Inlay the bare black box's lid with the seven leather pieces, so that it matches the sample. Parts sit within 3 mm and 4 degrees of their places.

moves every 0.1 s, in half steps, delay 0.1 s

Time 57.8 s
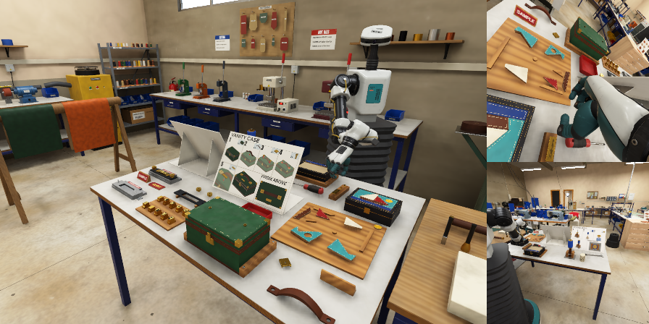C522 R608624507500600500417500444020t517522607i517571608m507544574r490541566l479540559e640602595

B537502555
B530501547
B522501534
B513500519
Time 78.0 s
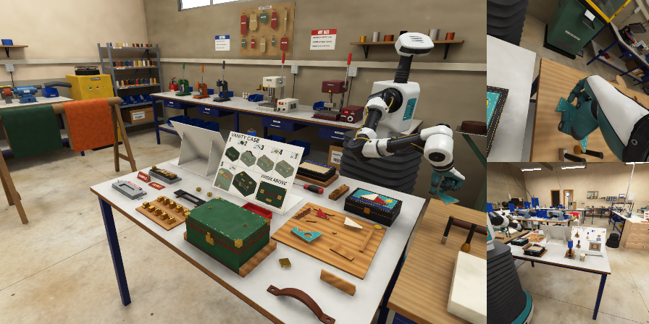C522 R681619465500600500592500540011t518528607i518564609m507544565r490542557l479541552e631592523

R501496504 B489500481
B482500468
B476500456
B470500446
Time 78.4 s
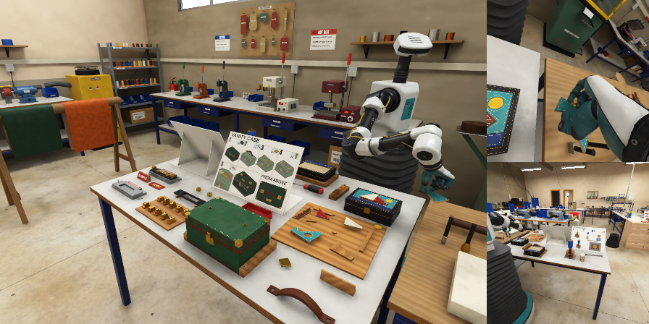C522 R669619472500600500594500534011t518528607i518564609m507544565r490542557l479541552e619592536

B465500437
B461500431
B458501425
B457501422
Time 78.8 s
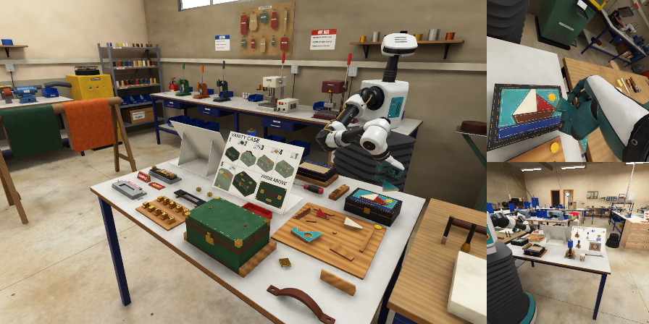C522 R634619495500600500599500515011t518528607i518564609m507544565r490542557l479541552e598592569

B457501422
B457501423
B460502427
B462501432
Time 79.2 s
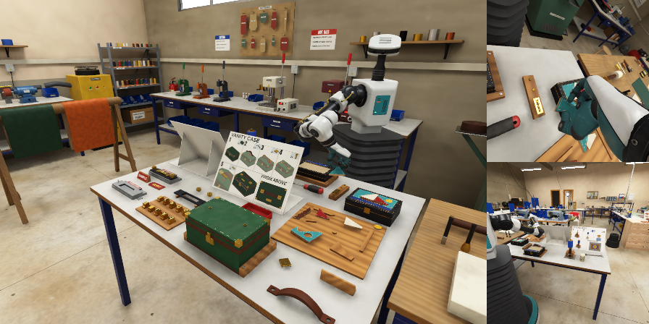C522 R601619532500600500600500492011t518528607i518564609m507544565r490542557l479541552e582593611

B467500440
B472500450
B478500460
B484500471
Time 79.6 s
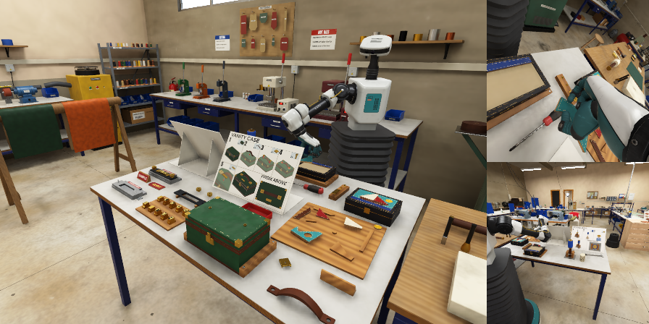C522 R584619560500600499597500477011t518528607i518564609m507544565r490542557l479541552e578592635

B491500483
hold
hold
hold
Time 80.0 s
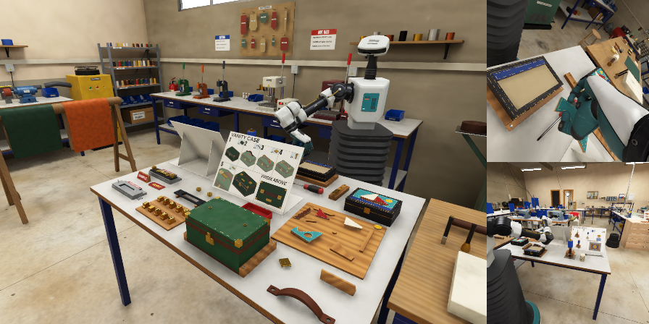C522 R578619571500600499596500471011t518528607i518564609m507544565r490542557l479541552e577593647

hold
hold
hold
R521500507500506500500
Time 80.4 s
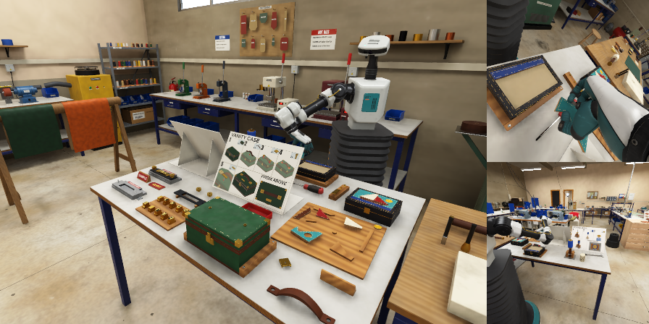C522 R578619570500600500596500471011t518528607i518564609m507544565r490542557l479541552e577592646

R546508511500512500500
R578526521500522500500
R599542530498528498500i501494497r500500501l500500501
R614554534498532498500t499503498i501493497m500500499r499500500
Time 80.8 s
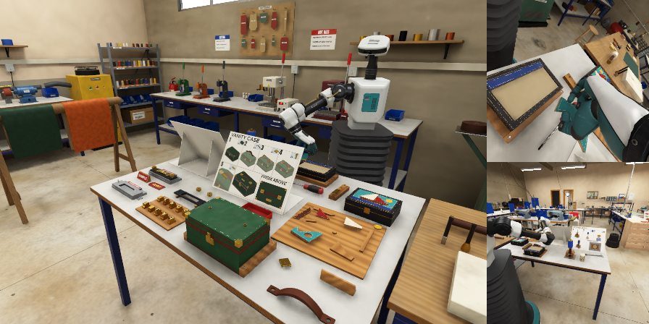C522 R588623573500600500592500461011t518528607i518564609m507544565r490542557l479541552e574591658

R616560532497532496500t499504497m500501499r499501499l500501499
R605560527497528496500t499505497i502492496m500501498
R588556521500524498500t499506497i502491495
R561544513500518498500r500500499
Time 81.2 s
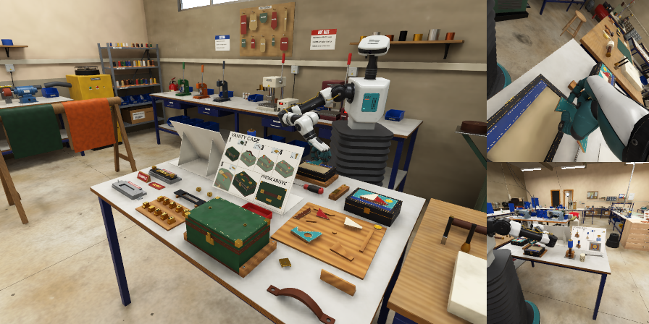C522 R607633578501600499584499445011t518528607i518564609m507545564r489543557l478542551e574592668

R540534508500512498500
R519518503t499507496
hold
R502498500
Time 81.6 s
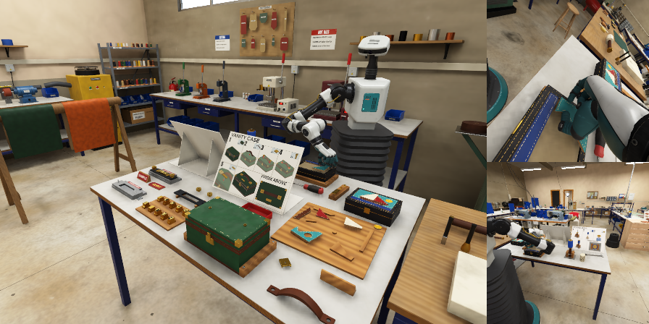C522 R616641581502600499578498438011t518528607i518564608m507545563r490543556l478542551e582604672

hold
hold
R502500500501500504500
R502504498501502504500
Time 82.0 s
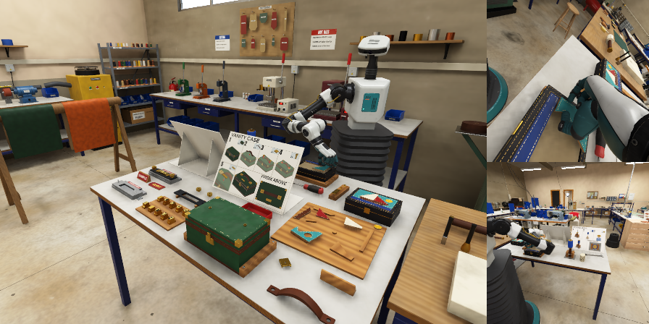C522 R616641581502600499578498438011t518528607i518564608m507545563r490543556l478542551e582604672

R504504497
R502504498
R502506500500500502500
R502508500
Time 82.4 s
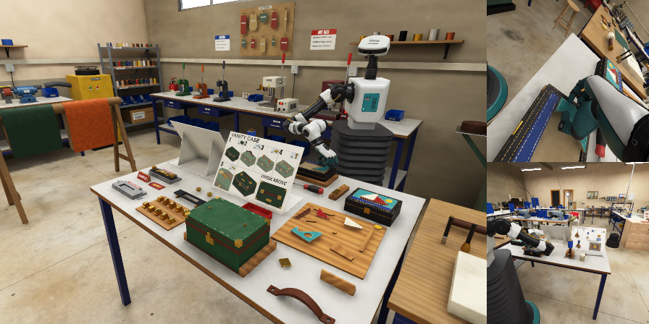C522 R616642580500600499578499437011t518528607i518564608m507545563r490543556l478542551e584607671

R504506499
R502504500
R504500497
R506500497
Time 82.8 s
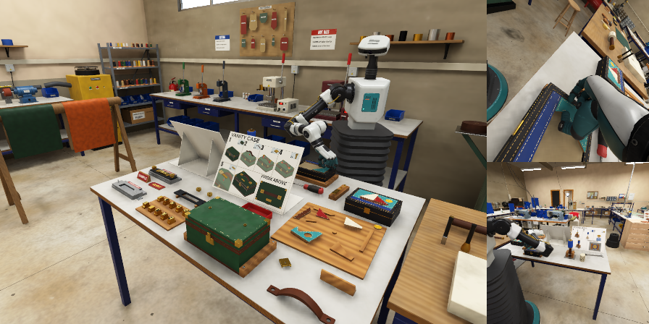C522 R616644580500600499578500437011t518528607i518564608m507545563r490543556l478542551e586608672

R506498497
hold
hold
hold
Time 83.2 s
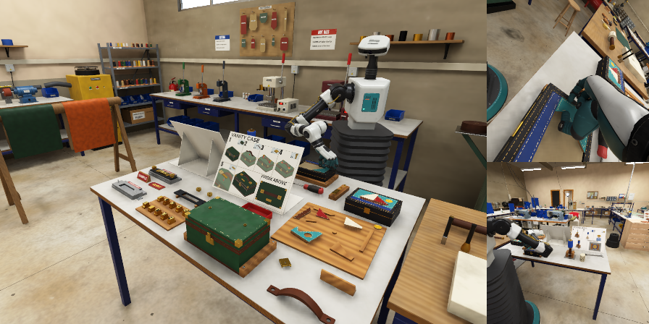C522 R616644580500600499578500437011t518528607i518564608m507545563r490543556l478542551e587610671

hold
R502500498
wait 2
Rt499505497i501493497
Rt500502499i501497499
Rt500499500i500501500
Rt500496501i500503500
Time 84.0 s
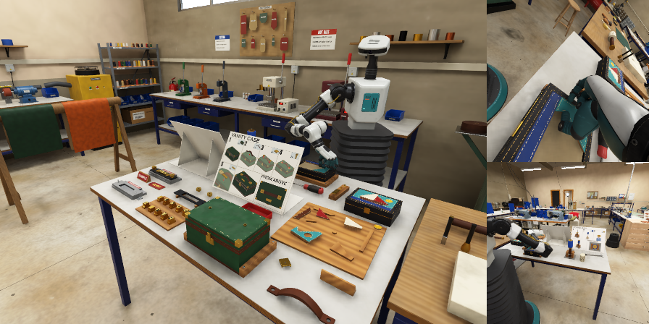C522 R616644580500600499578500437011t518528607i518564608m507545563r490543556l478542551e587610671

Rt499495501i499504500
Rt499498500
hold
Ri500503501
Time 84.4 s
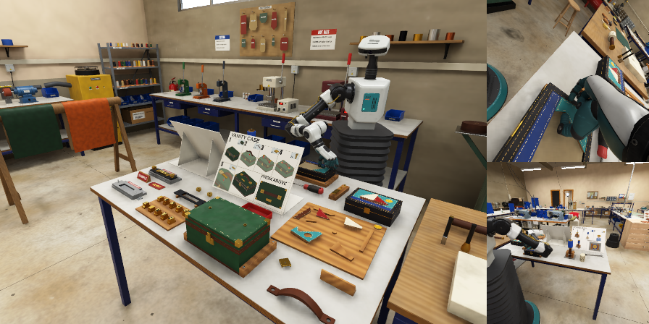C522 R616644580500600499578500437016t517525608i518567607m507545563r490543556l478542551e587610671

R502496500
R498480498502498500500
R489460496500496500500t501505499i500497500m500498511r500497510l501497509
R464434489500488500500t500504498i499497499l501497508
R439420483500480500500t500506498i500495498m500500506r500499505l501499504
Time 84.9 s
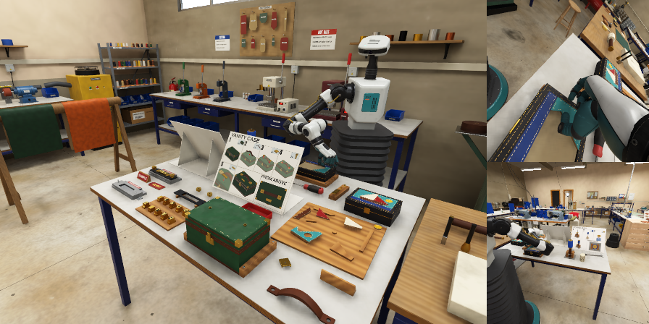C522 R613638579500600500580500440011t517528607i518566608m507543572r490540564l479539558e580602669

R420410477500476500500t500499500i500499500m500501503r500500502l500500502
R414410476500474500500t500501499i500497499m499500500r500501500l500501500
R413412474500474500500t500498500i500500501m499500502r500500501l500500501
R413414474500474500500t500502499i500496499m500500499r500500499l500500499
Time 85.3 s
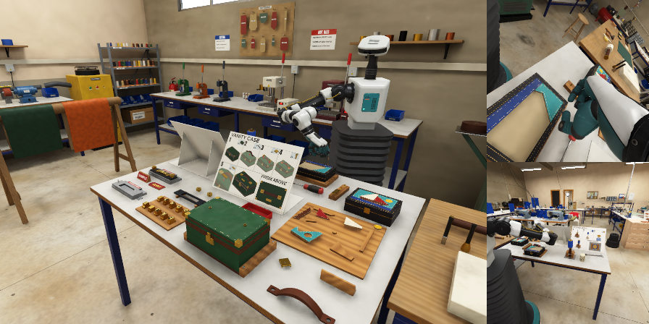C522 R596621574500600499589500455009t517529605i518564607m506543573r490540565l479539559e572587661

R420424477500474500500t500500501i500499500m500500501r500500501l500500501
R429438482502476502500t501504500i501497499m500500499r500500499l500500499
R448460487502482502500t500500501i499502501m500500501r500500501l501500501
R466480491502488502500
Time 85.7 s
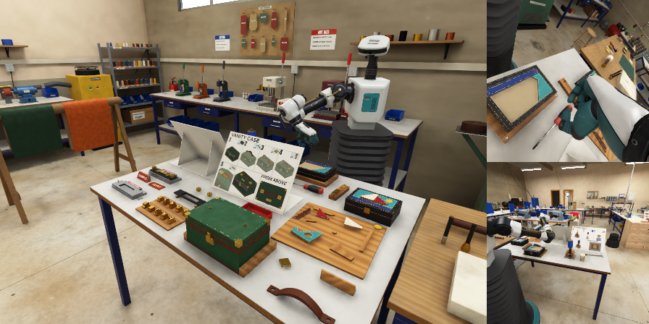C522 R583609571500600499595499468006t518531606i518562607m506543573r490540565l478539559e574588650

R485494496
hold
hold
hold
hold
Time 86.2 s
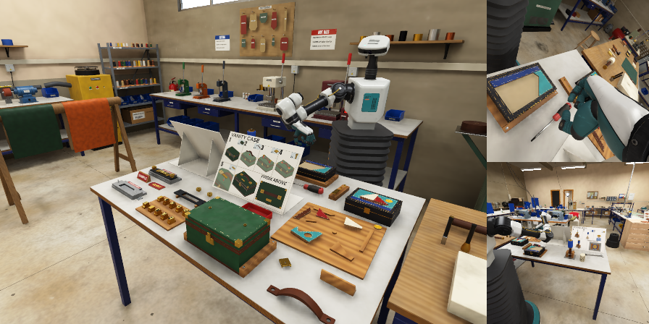C522 R579608570500600500596500472009t517530606i518564608m506543574r490540566l479539560e576589644

R502496502
R503496504
hold
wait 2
B501500503
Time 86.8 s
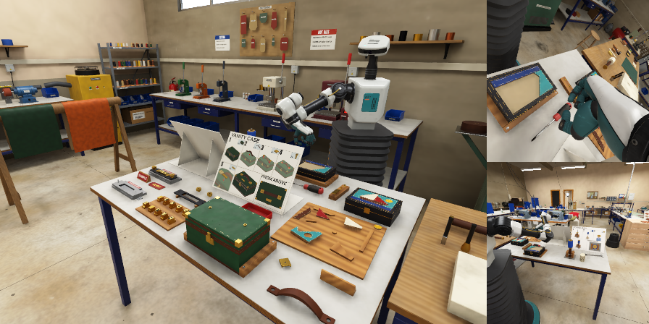C522 R579608570500600500596500471009t517530606i518564608m506543574r490540566l479539560e575589644

B506499512
B512499525
B518498539
B523498550
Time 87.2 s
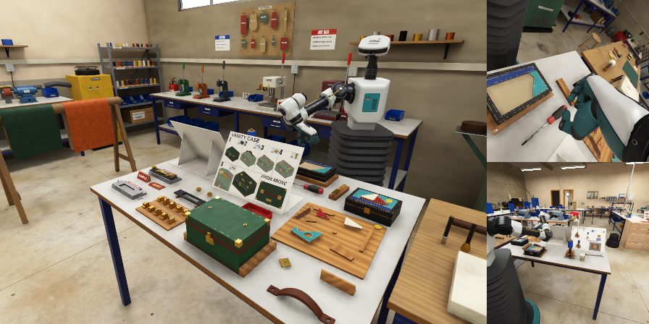C522 R584607562500600500597500476009t517530606i518564608m506543574r490540566l479539560e576589637

B527498561
B530498568
B533497573
B535497576
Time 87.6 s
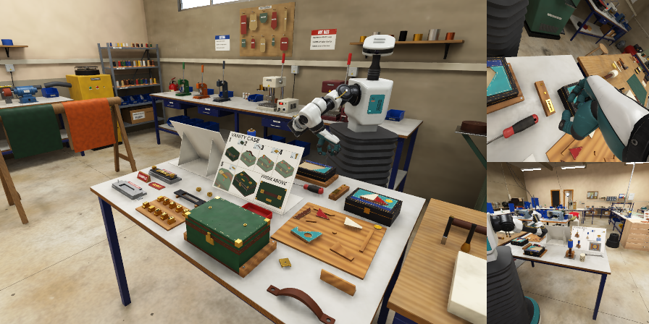C522 R603608531500600500600500495009t517530606i518564608m506543574r490540566l479539560e580589607

B534498576
B533498574
B531498568
B527498559
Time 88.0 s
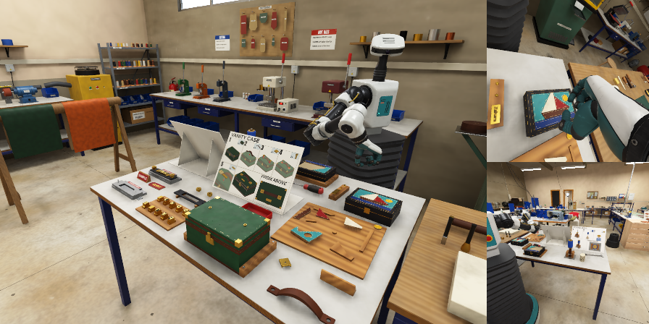C522 R632608500500600500599500517009t517530606i518564608m506543574r490540566l479539560e594589568

B522498549
B517498538
B511499525
hold
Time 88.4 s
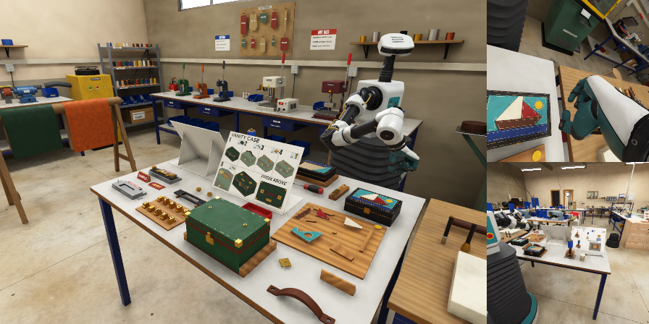C522 R655608483500600500595500531009t517530606i518564608m506543574r490540566l479539560e609588543

hold
hold
hold
hold
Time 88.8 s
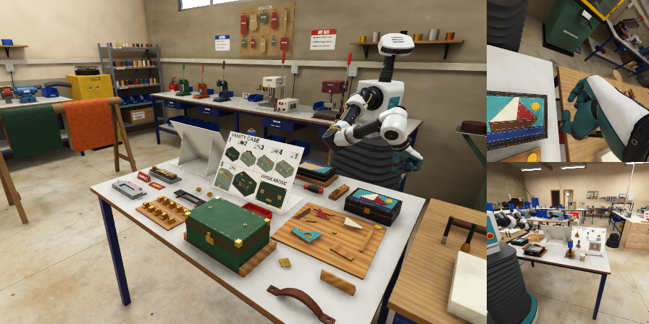C522 R655608484500600500595500531009t517530606i518564608m506543574r490540566l479539560e609588543

hold
hold
hold
hold
